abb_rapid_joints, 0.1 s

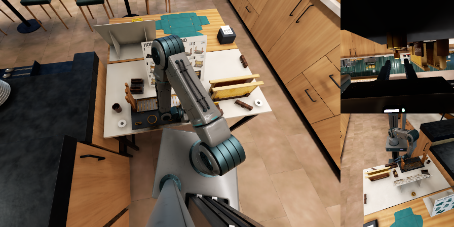R joints -36 66 11 129 -71 75 18, 334 28 868, 28 -91 -32, 95 30 0, 34. Torso joints 610. Base. Head 8 66. Camera -18 159 1598, 40 6 -91, 14 -99 0
MoveAbsJ [-35.9,65.9,10.7,129.1,-70.8,75.4,17.8], vmax, fine, tool0;
g_MoveTo 33.6;
Set_torso [610.1];
Set_base [0.0,0.0,0.0];
Set_head [8.0,65.9];

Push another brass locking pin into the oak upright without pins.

MoveAbsJ [-35.5,66.0,10.1,129.5,-71.7,74.9,18.1], vmax, fine, tool0;
Set_head [7.8,65.8];
